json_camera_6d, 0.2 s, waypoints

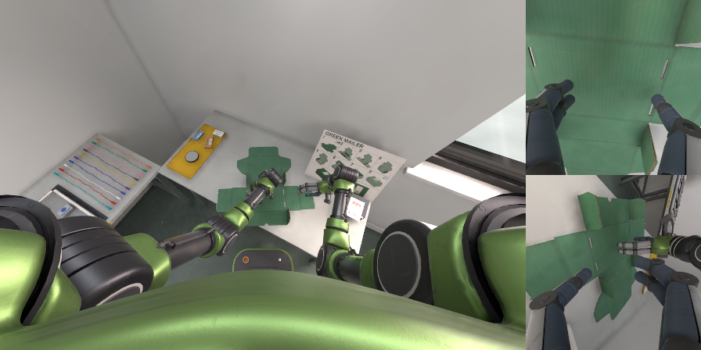R 212 91 895, -77 28 58, -64 -37 -67, 60, tips 0 -39 145, 12 38 146, -12 38 146. L -16 123 998, 5 47 88, -100 5 3, 110, tips 0 64 146, 12 -63 147, -12 -63 147. Base. Head 0 62. Camera 992, 0 -47 -88
{"right": {"position": [0.212, 0.091, 0.895], "rotation": [-0.025, 0.884, -0.467, -0.643, -0.372, -0.669], "gripper": 0.060, "thumb": [0.000, -0.039, 0.145], "index": [0.012, 0.038, 0.146], "middle": [-0.012, 0.038, 0.146]}, "left": {"position": [-0.016, 0.123, 0.998], "rotation": [0.025, 0.883, -0.468, -0.998, 0.045, 0.032], "gripper": 0.110, "thumb": [0.000, 0.064, 0.146], "index": [0.012, -0.063, 0.147], "middle": [-0.012, -0.063, 0.147]}, "base": [0.000, 0.000, 0.000], "head": [-0.004, 1.083]}

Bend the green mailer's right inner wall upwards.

{"right": {"position": [0.212, 0.091, 0.895], "rotation": [-0.025, 0.884, -0.467, -0.643, -0.372, -0.670], "gripper": 0.060, "thumb": [0.000, -0.039, 0.145], "index": [0.012, 0.038, 0.146], "middle": [-0.012, 0.038, 0.146]}, "left": {"position": [-0.016, 0.136, 1.030], "rotation": [0.025, 0.886, -0.464, -1.000, 0.024, -0.008], "gripper": 0.110, "thumb": [0.000, 0.064, 0.146], "index": [0.012, -0.063, 0.146], "middle": [-0.012, -0.063, 0.146]}, "base": [0.000, 0.000, 0.000], "head": [-0.004, 1.083]}
